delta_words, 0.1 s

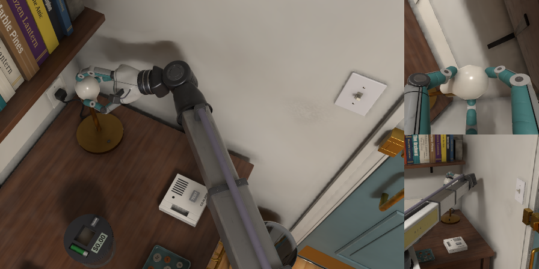R -249 832 597, -94 31 11, -5 -47 88, 57, tips 0 -37 146, 30 18 146, -33 19 146. Camera 1161, 4 87 49, 100 -4 0

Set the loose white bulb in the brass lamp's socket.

R left 21 up 2 away 34 tipaway 0 close 15t500524491i472484488m531478484
